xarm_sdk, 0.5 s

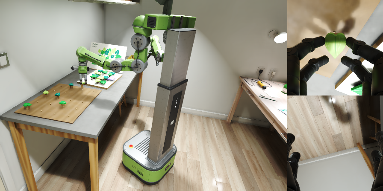R 410 -430 135, 0 0 -100, 97 24 0, 126, tips 18 -74 147, 18 74 147, -18 74 147, -18 -74 147. L 512 375 80, 0 0 -100, 81 -58 0, 31, tips 18 24 147, 18 -23 147, -18 -18 145, -18 19 145. Base. Camera -708 1168 714, 53 -72 -45, -77 -63 10
right.set_servo_cartesian([410.0, -429.5, 135.1, 179.9, -0.3, 103.7])
right.set_gripper_position(850)
right.move_thumb(18.4, -73.8, 146.7)
right.move_index(18.4, 73.7, 146.7)
right.move_middle(-18.4, 73.7, 146.7)
right.move_ring(-18.4, -73.7, 146.7)
left.set_servo_cartesian([511.8, 375.4, 80.2, -179.9, 0.0, 54.2])
left.set_gripper_position(210)
left.move_thumb(18.4, 23.7, 146.7)
left.move_index(18.4, -23.4, 146.6)
left.move_middle(-18.4, -18.5, 145.4)
left.move_ring(-18.4, 18.7, 145.5)
base.move(0.0, 0.0, 0.0)

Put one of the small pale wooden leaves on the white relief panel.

right.set_servo_cartesian([409.8, -429.6, 135.2, 179.9, -0.2, 103.7])
left.set_servo_cartesian([517.4, 367.8, 91.7, -179.8, 0.1, 62.0])
left.set_gripper_position(109)
left.move_thumb(18.4, 19.0, 145.8)
left.move_index(18.4, -17.2, 145.1)
left.move_middle(-18.4, -18.1, 145.3)
left.move_ring(-18.4, 18.4, 145.4)
base.move(-0.1, 0.0, 0.0)
